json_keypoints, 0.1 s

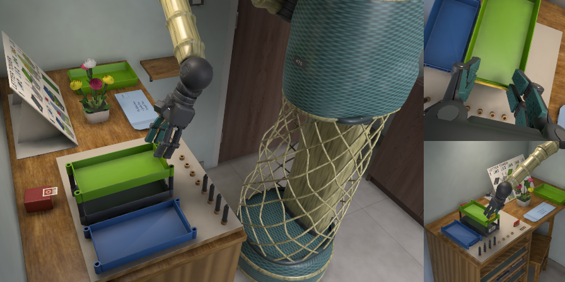R 768 75 178, 45 -3 -89, -7 -100 -1, 59. Base. Camera 1110 804 838, -46 -64 -62, -85 52 8
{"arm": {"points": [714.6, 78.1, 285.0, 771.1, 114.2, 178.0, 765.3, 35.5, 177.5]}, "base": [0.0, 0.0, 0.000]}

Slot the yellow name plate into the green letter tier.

{"arm": {"points": [714.0, 77.2, 280.7, 770.2, 109.5, 173.7, 765.1, 38.5, 173.2]}, "base": [0.1, 0.0, 0.000]}
